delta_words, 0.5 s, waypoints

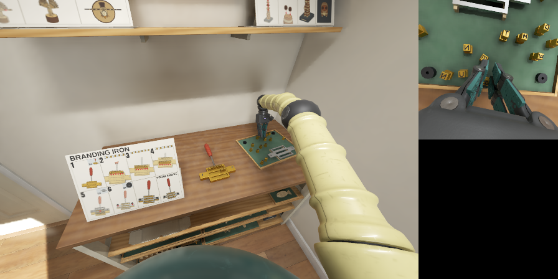R 381 618 806, 7 94 -33, -98 0 -21, 12. Base. Camera 663, 0 64 77, 100 0 0

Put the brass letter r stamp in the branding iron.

R left 28 up 48 near 32 ccw 25 tipleft 1 close 12 B500500500
